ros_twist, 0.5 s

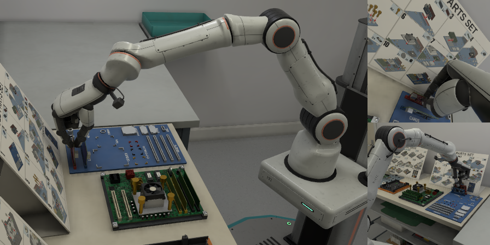R 738 -332 70, -6 -11 -99, 87 -50 0, 0, tips 21 58 176, 23 75 177, 9 64 89, -14 61 79, -31 59 73. Base. Camera 1209 690 791, -56 -66 -49, -80 60 11

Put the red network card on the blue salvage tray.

twist: {linear: {x: 0.002, y: 0.002, z: -0.010}, angular: {x: 0.06, y: -0.03, z: 0.00}}
gripper: {position: 0.000}
thumb: {thumb_x: 0.000, thumb_y: 0.000, thumb_z: 0.000}
index: {index_x: 0.000, index_y: 0.000, index_z: 0.000}
middle: {middle_x: 0.000, middle_y: 0.000, middle_z: 0.000}
ring: {ring_x: 0.000, ring_y: 0.000, ring_z: 0.000}
little: {little_x: 0.000, little_y: 0.000, little_z: 0.000}
cmd_vel: {linear: {x: 0.000, y: 0.000}, angular: {z: 0.000}}
